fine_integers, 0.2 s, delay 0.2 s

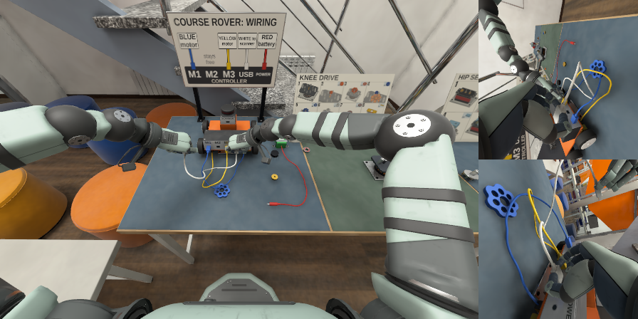R 580 13 77, 36 8 -93, 5 99 10, 6, tips 14 26 91, 15 51 92, 6 38 52, -9 36 47. L 492 170 170, 49 0 -87, 0 100 0, 6, tips 14 -26 91, 15 -51 92, 5 -38 52, -9 -36 47. Base. Head 0 49. Camera 132 1 545, 66 0 -75, 0 -100 0
58042,1349,7668,930,27717,1329,606,1390,2555,9072,1498,5084,9155,554,3757,5250,-857,3599,4702,49219,16977,17014,12,26337,-5,607,1447,-2554,9078,1494,-5080,9159,532,-3764,5212,-868,-3605,4680,0,0,0,-4,8501

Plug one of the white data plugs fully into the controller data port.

58636,1221,7659,810,27740,1309,0,1635,3851,8473,1800,3783,8347,556,3737,5272,-859,3595,4709,49240,16954,17013,14,26340,1,0,1500,-3480,8669,1670,-4094,8577,530,-3766,5203,-866,-3608,4672,-3,-24,-1,-4,8497
